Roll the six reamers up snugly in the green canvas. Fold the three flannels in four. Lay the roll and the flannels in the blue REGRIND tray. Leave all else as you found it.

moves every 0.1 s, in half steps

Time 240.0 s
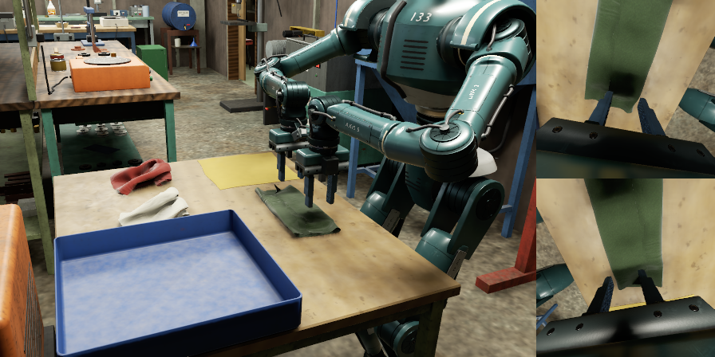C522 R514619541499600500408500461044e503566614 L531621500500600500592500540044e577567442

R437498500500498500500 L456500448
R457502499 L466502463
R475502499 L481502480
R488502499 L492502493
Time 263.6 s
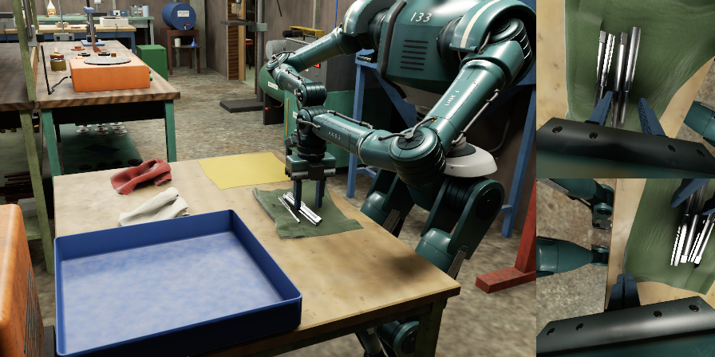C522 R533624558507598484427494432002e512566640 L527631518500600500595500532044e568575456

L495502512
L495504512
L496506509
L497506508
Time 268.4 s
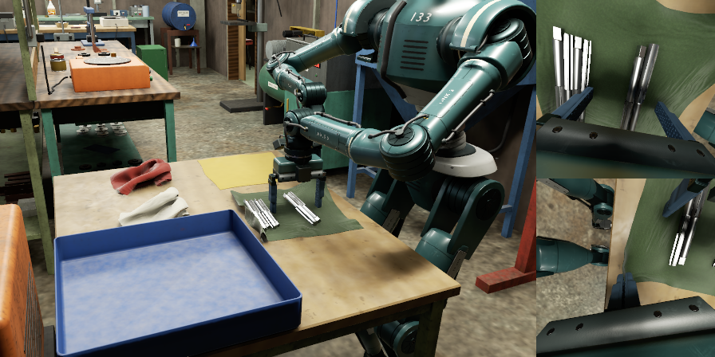C522 R533624558507598484427494432002e512566640 L519632519500600500595500532108e565574460

L495500498
L495500498
hold
L497500499
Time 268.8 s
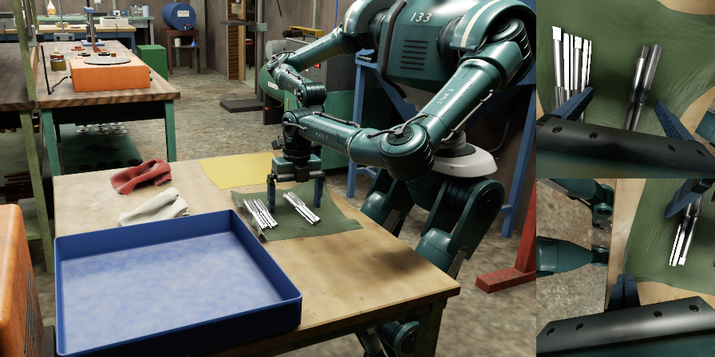C522 R533624558507598484427494432002e512566640 L519632519500600500595500532108e564574460

hold
hold
hold
hold
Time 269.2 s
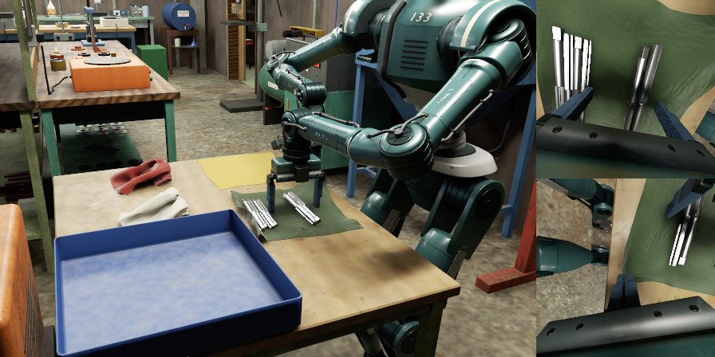C522 R533624558507598484427494432002e512566640 L519632519500600500595500532108e564574460

L500500500499500503500
L501500502498500505500
L503500501498500505500
L503500501497500504500
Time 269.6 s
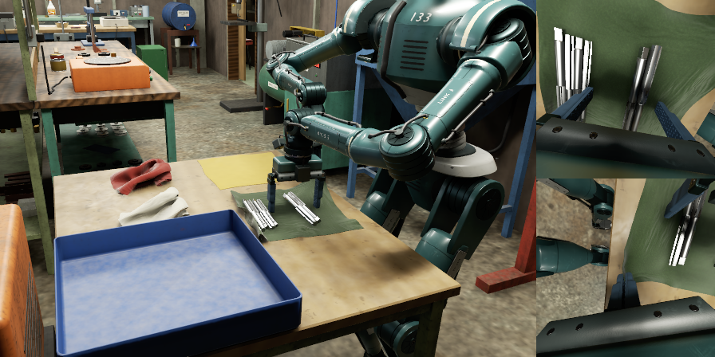C522 R533624558507598484427494432002e512566640 L519632519497600499595503532108e565574460

hold
hold
hold
L500504500
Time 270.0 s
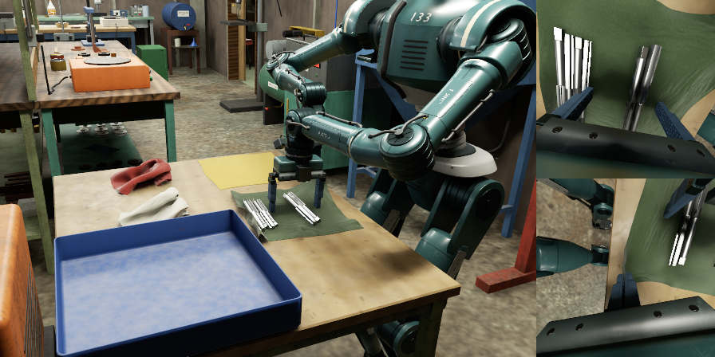C522 R533624558507598484427494432002e512566640 L519632519497600498595504532108e565574460

L500508500
L500512500
L500516500
L500516500499500503500
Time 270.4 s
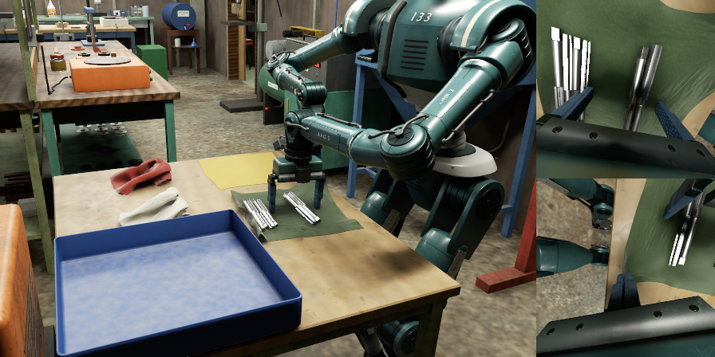C522 R533624558507598484427494432002e512566640 L519633519498600499595503532108e565574460

hold
hold
hold
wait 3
L502514499
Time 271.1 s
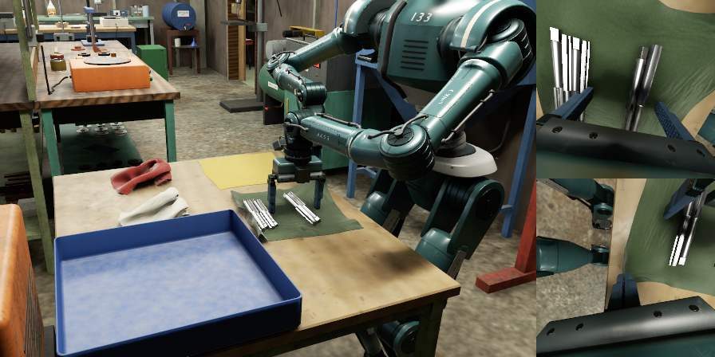C522 R533624558507598484427494432002e512566640 L519633519498600499595502531108e564575461

L507514501
L513516503
L516516505
L518516504
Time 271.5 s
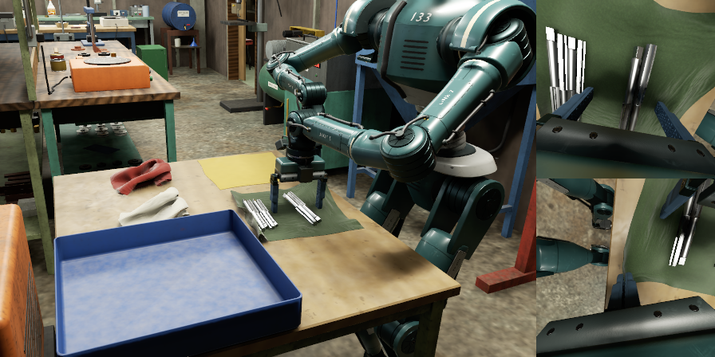C522 R533624558507598484427494432002e512566640 L521633520497600499595503532107e565575460

L520516504
L521518505
L521518505
L521518507
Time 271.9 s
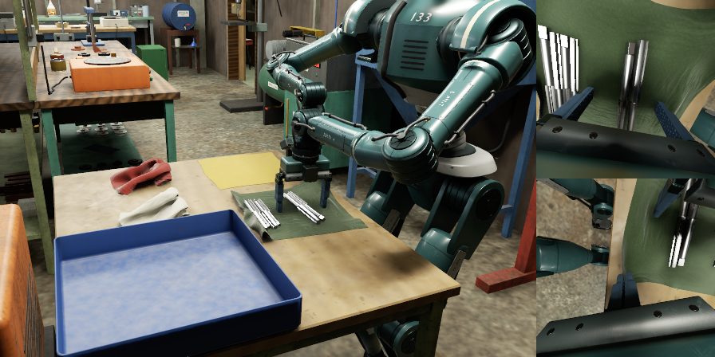C522 R533624558507598484427494432002e512566640 L523633521497600499595503532107e566576460

L523518506
L523518506
L522518504
L522516504
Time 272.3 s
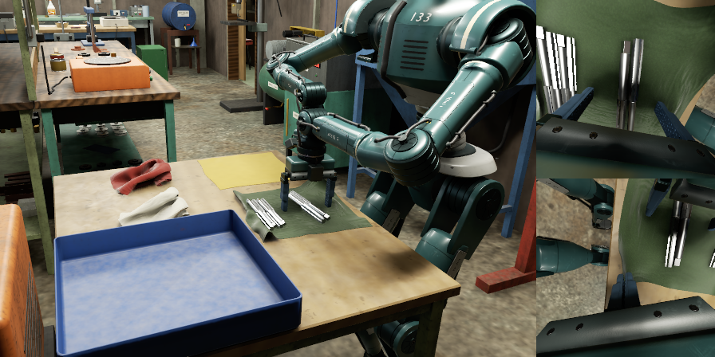C522 R533624558507598484427494432002e512566640 L526633522497600499595503532106e567577460

L520516504
L514518502
L512518501
hold
